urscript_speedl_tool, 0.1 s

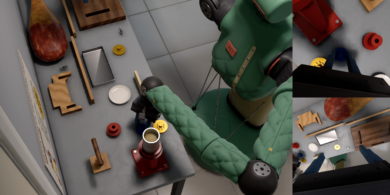R -237 1094 1141, 0 100 0, -26 0 97, 110. L -1 1405 696, -18 94 -29, -85 0 53, 36. Camera 1439, 1 86 51, 100 -1 0

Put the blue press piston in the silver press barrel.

speedl(in_tool([0.003, -0.003, 0.001, 0.00, 0.00, 0.00]), a=5) # right
rq_move(0) # right
speedl(in_tool([-0.011, -0.004, 0.028, 0.00, 0.00, 0.00]), a=5) # left
rq_move(172) # left
